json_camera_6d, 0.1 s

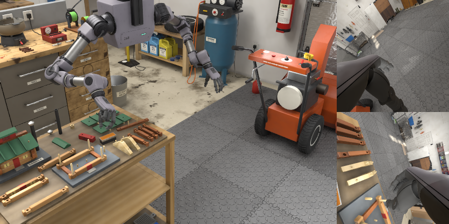R -304 66 1615, -21 98 4, 91 21 -36, 24, tips 15 28 124, 22 66 126, 5 67 126, -11 40 66, -27 38 59. L 292 -161 2278, 1 87 49, -65 -37 67, 96, tips 15 12 123, 26 -105 124, 5 -106 125, -16 -106 122, -40 -102 103. Base. Camera 1755, -1 -87 -49
{"right": {"position": [-0.304, 0.066, 1.615], "rotation": [0.356, 0.038, 0.934, 0.910, 0.213, -0.356], "gripper": 0.024, "thumb": [0.015, 0.028, 0.124], "index": [0.022, 0.066, 0.126], "middle": [0.005, 0.067, 0.126], "ring": [-0.011, 0.040, 0.066], "little": [-0.027, 0.038, 0.059]}, "left": {"position": [0.292, -0.161, 2.278], "rotation": [-0.763, 0.321, -0.561, -0.646, -0.371, 0.667], "gripper": 0.096, "thumb": [0.015, 0.012, 0.123], "index": [0.026, -0.105, 0.124], "middle": [0.005, -0.106, 0.125], "ring": [-0.016, -0.106, 0.122], "little": [-0.040, -0.102, 0.103]}, "base": [0.000, 0.000, 0.000]}

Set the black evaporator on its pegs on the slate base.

{"right": {"position": [-0.303, 0.066, 1.613], "rotation": [0.357, 0.038, 0.933, 0.910, 0.210, -0.357], "gripper": 0.024, "thumb": [0.015, 0.028, 0.124], "index": [0.022, 0.067, 0.126], "middle": [0.005, 0.067, 0.126], "ring": [-0.011, 0.040, 0.066], "little": [-0.027, 0.038, 0.059]}, "left": {"position": [0.292, -0.160, 2.277], "rotation": [-0.763, 0.321, -0.560, -0.646, -0.370, 0.668], "gripper": 0.096, "thumb": [0.015, 0.012, 0.123], "index": [0.026, -0.105, 0.124], "middle": [0.005, -0.106, 0.125], "ring": [-0.016, -0.106, 0.122], "little": [-0.040, -0.102, 0.103]}, "base": [-0.048, -0.005, 0.062]}
